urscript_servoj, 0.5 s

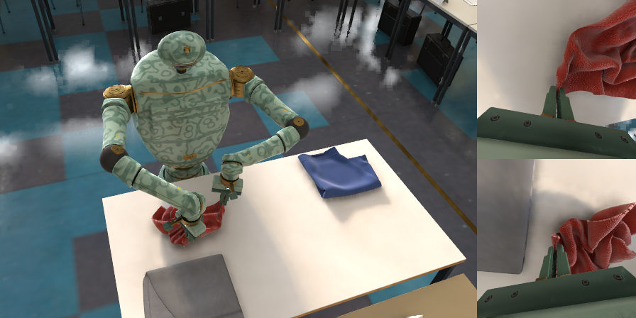R joints 103 15 -112 72 -104 92 -88, 546 -102 866, -12 -5 -99, -90 -41 13, 4. L joints 91 29 -96 110 109 -90 87, 423 65 862, -4 -13 -99, -34 -93 14, 4. Torso joints 282. Base. Camera 1441 -277 2150, -67 26 -70, 32 95 4
servoj([1.7896, 0.2667, -1.9574, 1.2586, -1.8098, 1.6004, -1.5347]) # right
rq_move(245) # right
servoj([1.5810, 0.5147, -1.6842, 1.9230, 1.8959, -1.5680, 1.5270]) # left
rq_move(245) # left
set_torso([0.282])
set_base([0.000, 0.000, 0.0000])

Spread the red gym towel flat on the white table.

servoj([1.9499, 0.4094, -1.9027, 1.5421, -1.8432, 1.6133, -1.3141]) # right
rq_move(255) # right
servoj([1.7737, 0.5038, -1.6595, 1.9801, 2.0947, -1.7285, 1.4256]) # left
rq_move(255) # left
set_base([0.000, 0.000, -0.0001])
